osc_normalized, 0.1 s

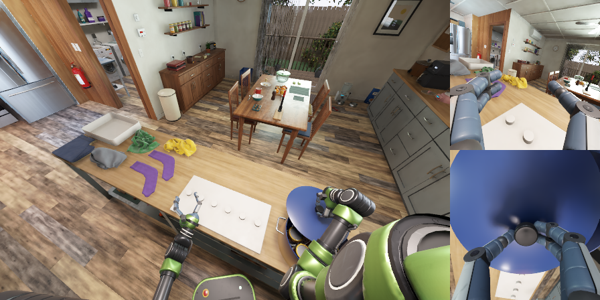R 368 -506 1107, 1 -1 -100, -99 17 -1, 28, tips 0 -22 145, 12 23 147, -12 22 146. L 499 144 1113, 98 15 17, 13 -99 11, 76, tips 0 47 145, 12 -46 147, -12 -47 147. Base. Camera 113 -11 1834, 70 -8 -71, -11 -99 0

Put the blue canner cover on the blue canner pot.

[-0.133, 0.049, -0.012, 0.000, 0.000, 0.000, 0.79, 0.000, 0.000, 0.000, 0.000, 0.000, 0.000, 0.000, 0.000, 0.000, 0.000, 0.000, 0.000, 0.000, 0.000, 0.000, -0.21, 0.000, 0.000, 0.000, 0.000, 0.000, 0.000, 0.000, 0.000, 0.000, 0.000, 0.000, 0.000]
